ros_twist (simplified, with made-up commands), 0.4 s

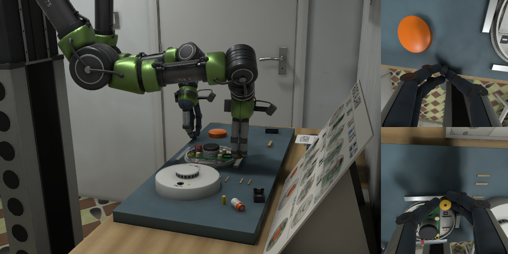R 577 -43 70, -2 -8 -100, 11 -99 8, 15, tips 0 -17 145, 12 12 145, -12 19 147. L 382 136 51, 6 10 -99, 0 -99 -10, 1, tips 0 9 145, 12 -14 147, -12 -5 145. Base. Camera 798 -1022 431, -33 90 -28, 94 33 -3

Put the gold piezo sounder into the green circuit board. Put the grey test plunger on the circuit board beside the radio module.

right_twist: {linear: {x: -0.051, y: 0.055, z: -0.019}, angular: {x: 0.00, y: 0.01, z: 0.15}}
right_gripper: {position: 0.001}
right_thumb: {thumb_x: 0.000, thumb_y: 0.000, thumb_z: 0.000}
right_index: {index_x: 0.000, index_y: 0.000, index_z: 0.000}
right_middle: {middle_x: 0.000, middle_y: 0.000, middle_z: 0.000}
left_twist: {linear: {x: 0.000, y: 0.001, z: 0.000}, angular: {x: 0.00, y: 0.00, z: 0.00}}
left_gripper: {position: 0.000}
left_thumb: {thumb_x: 0.000, thumb_y: 0.001, thumb_z: 0.002}
left_index: {index_x: 0.000, index_y: 0.003, index_z: -0.002}
left_middle: {middle_x: 0.000, middle_y: 0.000, middle_z: 0.000}
cmd_vel: {linear: {x: 0.000, y: 0.000}, angular: {z: 0.000}}
